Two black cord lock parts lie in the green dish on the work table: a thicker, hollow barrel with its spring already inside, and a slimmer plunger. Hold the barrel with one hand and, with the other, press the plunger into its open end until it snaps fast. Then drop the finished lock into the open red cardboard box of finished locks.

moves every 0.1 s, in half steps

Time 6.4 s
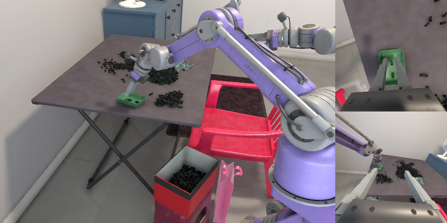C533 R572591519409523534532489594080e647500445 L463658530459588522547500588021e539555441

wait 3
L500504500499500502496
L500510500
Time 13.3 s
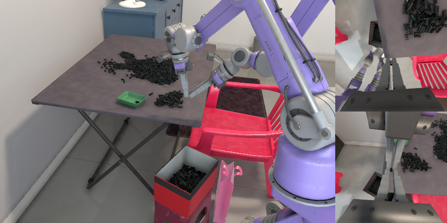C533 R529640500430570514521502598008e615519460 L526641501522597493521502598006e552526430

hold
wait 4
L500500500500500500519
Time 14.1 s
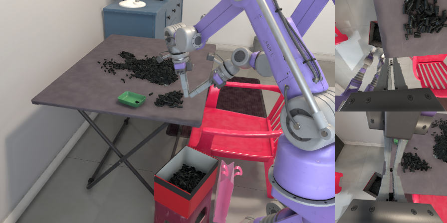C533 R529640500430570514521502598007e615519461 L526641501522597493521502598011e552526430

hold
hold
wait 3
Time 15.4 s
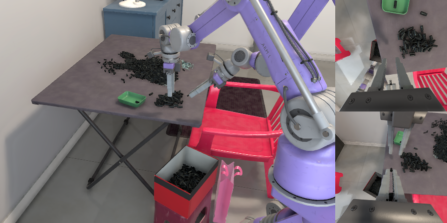C533 R529640500430570514521502598007e615519461 L508644508502600501527498596025e550529431

R500504500 L427516534513512531500
R499508502500498500500 L427516534513512531500
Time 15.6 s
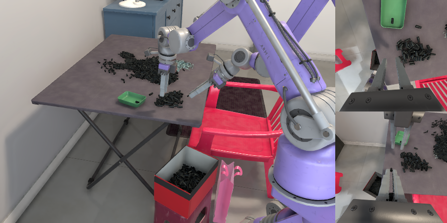C533 R529641500430570514521502598007e615519461 L500646512491599506531497595025e549531432

R495516503499494502500 L428516535511512532500
R492524507500492503500 L428516535511512532500
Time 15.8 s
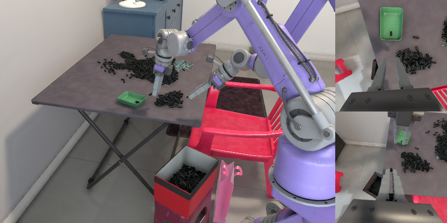C533 R529643500429570512519502598007e614520462 L493647516480597511536497593025e548533434

R490534510500490503500 L428514535511512532500
R488540508499488504500 L431516532510512529500
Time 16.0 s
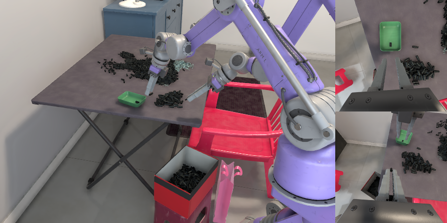C533 R527647501428569509515502599007e612524465 L485649519470594516540498591025e547536435

R487542510501486506500 L438522530508512525500
R487540510501488506500 L447526524507510521500
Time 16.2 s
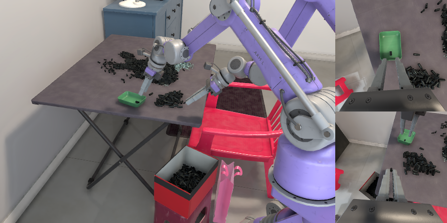C533 R526651502426567506510502600007e609529468 L478652522463591520545499589025e546539437

R488536508501490506500 L461530520504506514500
R491530505501490506500 L472530513502502507500
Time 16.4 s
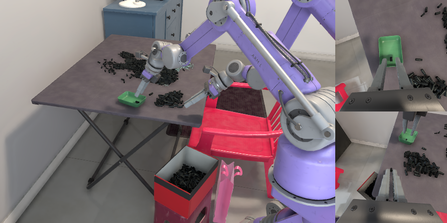C533 R525655503424565503506502600007e607533471 L475655524459589522546500589025e544543438

R495520503 L484522507500502503500
R497510503502496501500 L492514504
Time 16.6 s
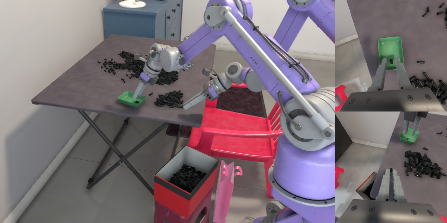C533 R524657504424565502504502600007e606536473 L473657525459588522547500588025e543546439

R499504502
L500502500
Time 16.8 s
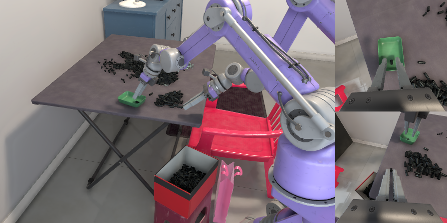C533 R524657504424565501503501600007e606537473 L473657525459588522547500588025e543547440

L500502500
hold
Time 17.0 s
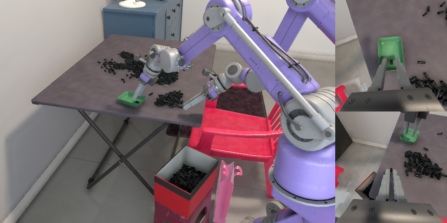C533 R524657504424565501503501600007e606537473 L473658525459588522547500588025e543547440

hold
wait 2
L500504500500500500496
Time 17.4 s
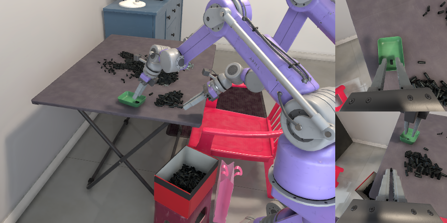C533 R524657504424565501503501600007e606537473 L473658525459588522547500588025e543547440

L500508500
L500516500
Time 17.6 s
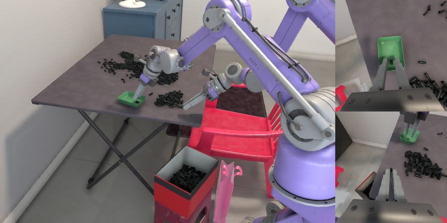C533 R524657504424565501503501600007e606537473 L473659525459588522547500588021e543548440

L500522500
L500522500
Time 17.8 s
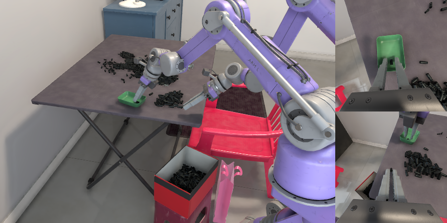C533 R524657504424565501503501600007e606537473 L473662525459588522547500588021e542549440

L500518500
L500512500
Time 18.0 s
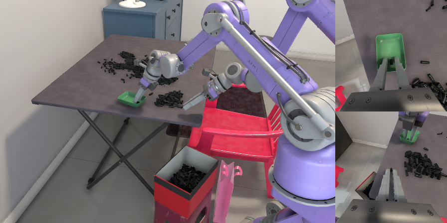C533 R524657504424565501503501600007e606537473 L473663525459588522547500588021e542551441

L500508500
hold
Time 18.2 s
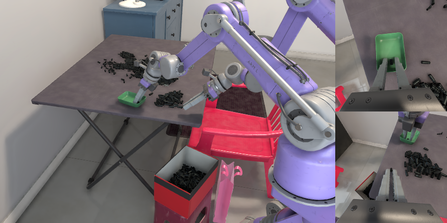C533 R524657504424565501503501600007e606537473 L473664525459588522547500588021e542551441

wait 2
L500500500500500500479
hold
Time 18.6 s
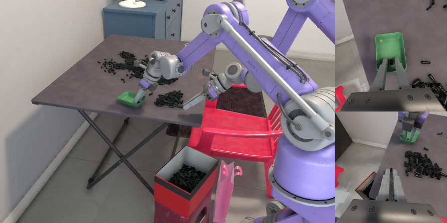C533 R524657504424565501503501600007e606537473 L473664525459588522547500588021e542551441

hold
hold
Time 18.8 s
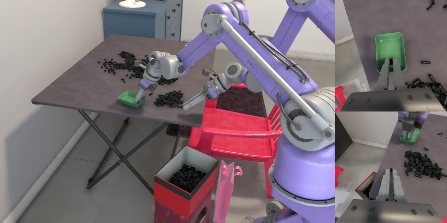C533 R524657504424565501503501600007e606537473 L473664525459588522547500588009e542551441

hold
hold
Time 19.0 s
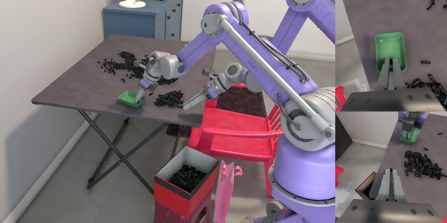C533 R524657504424565501503501600007e606537473 L473664525459588522547500588009e542551441

hold
hold
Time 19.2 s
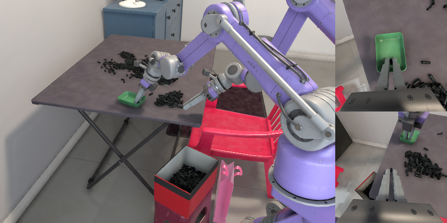C533 R524657504424565501503501600007e606537473 L473664525459588522547500588009e542551441

L500494500
L500486500
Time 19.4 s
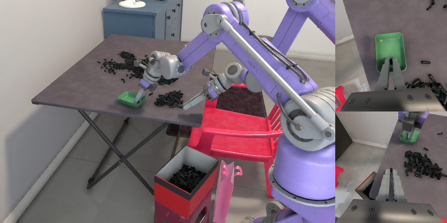C533 R524657504424565501503501600007e606537473 L473664525459588522547500588009e542551441

L500474500
L504466498500498497500
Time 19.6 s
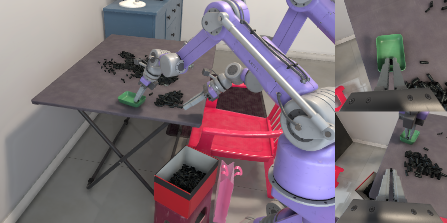C533 R524657504424565501503501600007e606537473 L473661525459588522547500588009e542549440

L512464494498494493500
L520468488497492488500
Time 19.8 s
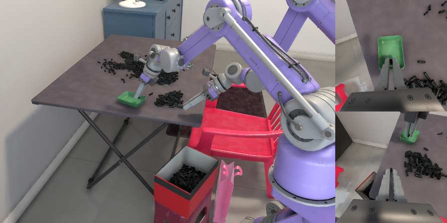C533 R524657504424565501503501600007e606537473 L473658525460589521546500589009e543546439

L532482482498490480500
L541492474496486473500
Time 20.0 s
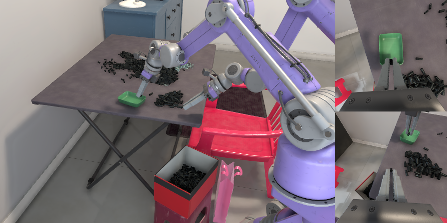C533 R524657504424565501503501600007e606537473 L477655523466592518542497591009e544544438

L548498472494484469500
L551502472494484469500
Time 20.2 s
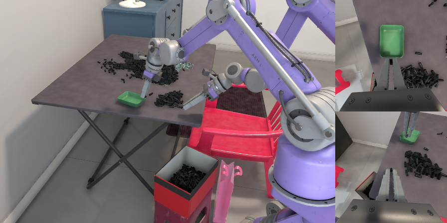C533 R524657504424565501503501600007e606537473 L482654520475596515536495593009e544542437

L551502472494484467500
L551502472494484467500
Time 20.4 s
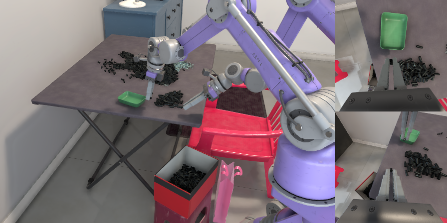C533 R524657504424565501503501600007e606537473 L488655516486598511529493595009e543541436

L549502470492486468500
L552500470492486468500
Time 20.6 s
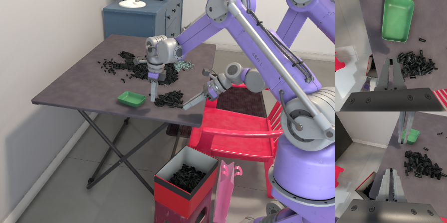C533 R524657504424565501503501600007e606537473 L493655513497600508523493597009e543540436

L552500470492486465500
L554500471492488465500
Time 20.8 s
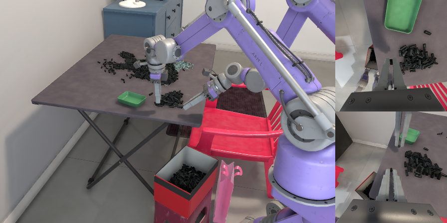C533 R524657504424565501503501600007e606537473 L499655510509599505517493598009e542540435

R499500502 L551504474491488467500
L546510478491490470500
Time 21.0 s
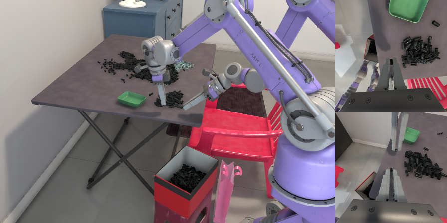C533 R524657504424565501503501600007e606537473 L505655507521598503512495599009e541541435

L541522484493492471500
L537528489493492471500
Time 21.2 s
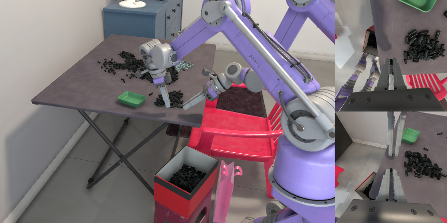C533 R524657504424565501503501600007e606537473 L508656505529596501509496600009e540544435

L531532494494494475500
L522530498495496481500
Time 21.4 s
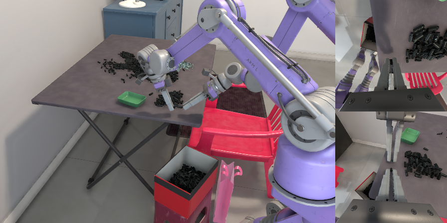C533 R524657504424565501503501600007e606537473 L513660504540591500506498600009e538548437

L514522498496498486500
L507514501499500492500
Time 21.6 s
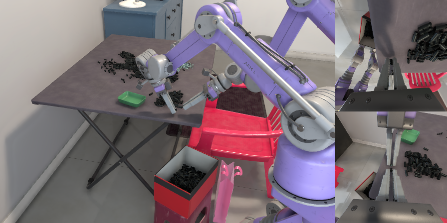C533 R524657504424565501503501600007e606537473 L515663504545589498504500600009e537552438

L503506500
hold
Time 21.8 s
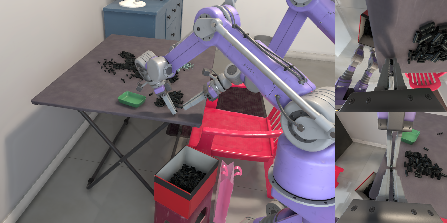C533 R524657504424565501503501600007e606537473 L515664504547588499505499600009e536553438

L500500500
L500502500498500499500
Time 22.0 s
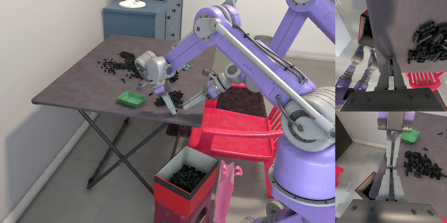C533 R524657504424565501503501600007e606537473 L515664504547588499505499600009e536553438

hold
L500500500
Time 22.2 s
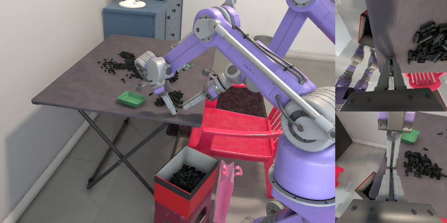C533 R524657504424565501503501600007e606537473 L515664504547588498505500600009e536554438

hold
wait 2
R493504499
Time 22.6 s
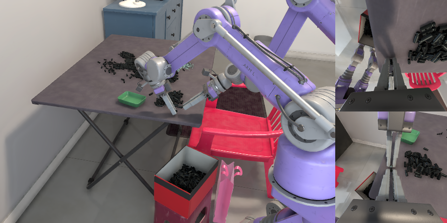C533 R524657504424565501503501600007e606537473 L515664504547588498505500600009e536554438

R486508499
R483510499
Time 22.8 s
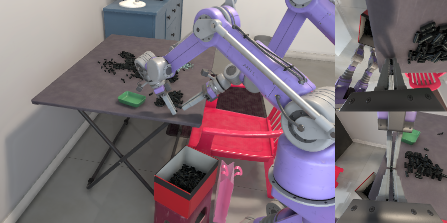C533 R523658504424565501503502600007e605538473 L515664504547588498505500600009e536554438

R484508500
R489508501
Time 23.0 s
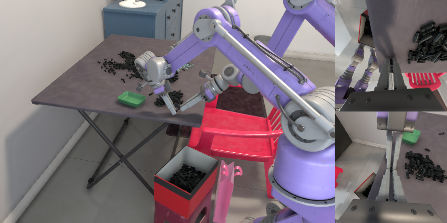C533 R521659504424565501503502600007e604539473 L515664504547588498505500600009e536554438

R493506499
R496506499
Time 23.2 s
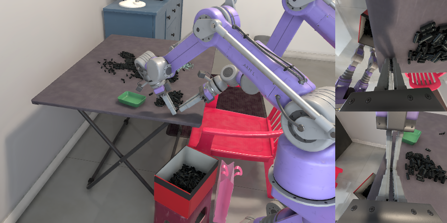C533 R520660504424565501503501600007e604540473 L515664504547588498505500600009e536554438

R497504500
R499504502500500497500
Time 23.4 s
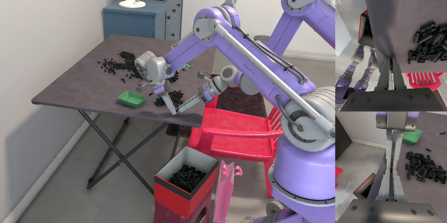C533 R520660504424565501503501600007e604540473 L515664504547588498505500600009e536554438

R500504500499500494500
R497502500500500484500
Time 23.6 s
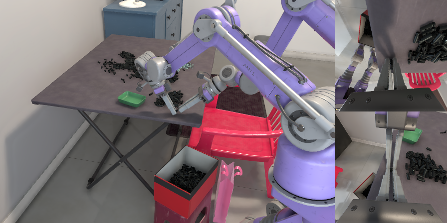C533 R520661504425566501503502600007e603540473 L515664504547588498505500600009e536554438

R497500500499500476500
R497500500498500473500
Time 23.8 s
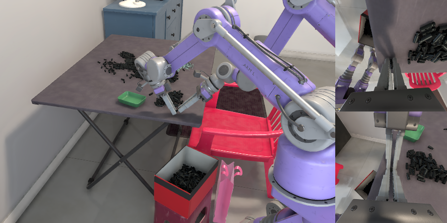C533 R519661504431572501503502600007e604538471 L515664504547588498505500600009e536554438

R497500500500502474500
hold
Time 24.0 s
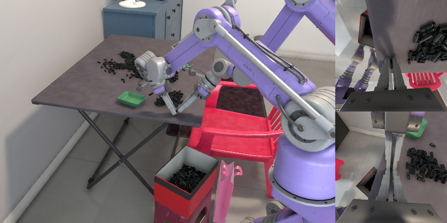C533 R519661504439579501504502600007e603536469 L515664504547588498505500600009e536554438

R500500500501500496500
hold
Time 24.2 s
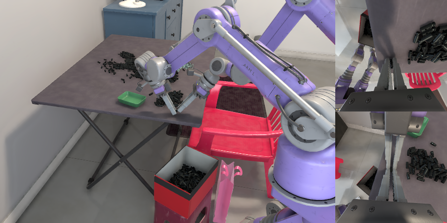C533 R519661504440580501504501600007e603536469 L515664504547588498505500600009e536554438

hold
hold
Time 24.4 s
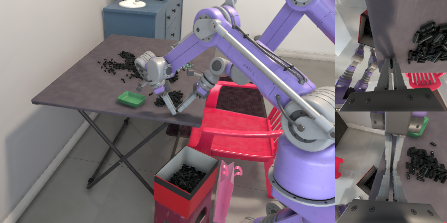C533 R519661504440580501504501600007e603535469 L515664504547588498505500600009e536554438

R497504500
R494506501 L497502500
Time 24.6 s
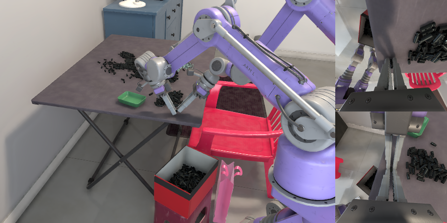C533 R519661504440580501504501600007e603536469 L515664504547588498505500600009e536554438

R494510501
R494510501
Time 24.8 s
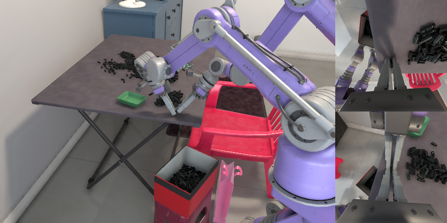C533 R518662504440580501504501600007e603537469 L515665504547588498505500600009e536554438

R494510501 L500500500
R493512499
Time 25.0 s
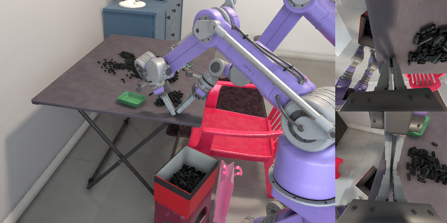C533 R518662504440580501504501600007e602537469 L514665504547588498505500600009e536554438

R492514501
R490516500
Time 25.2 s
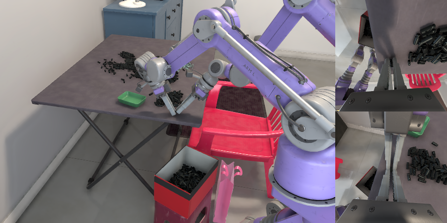C533 R518663504440580501504501600007e602538469 L514665504547588498505500600009e536554438

R492512501
hold
hold
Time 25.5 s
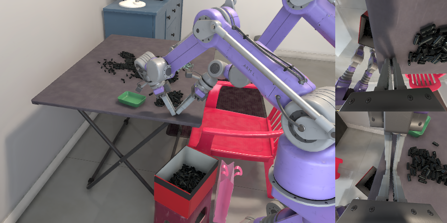C533 R517663504440580501504501600007e602538470 L514665504547588498505500600009e536554438

R494508501
R497506500
R500500500
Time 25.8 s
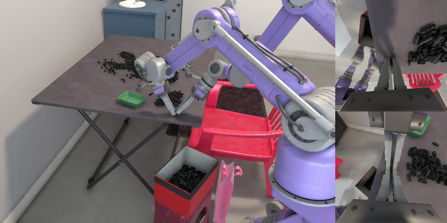C533 R517663504440580501504501600007e602538469 L514665504547588498505500600009e536554438

R503496500
R503494500
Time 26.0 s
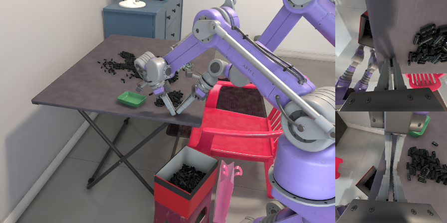C533 R518662504440580501504501600007e602537469 L514665504547588498505500600009e536554438

R503496500
hold
hold
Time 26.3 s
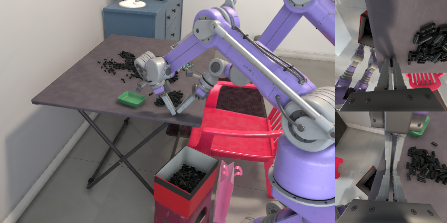C533 R518662504440580501504501600007e602537469 L515664504547588498505500600009e536554438

R500500500500500500517
hold
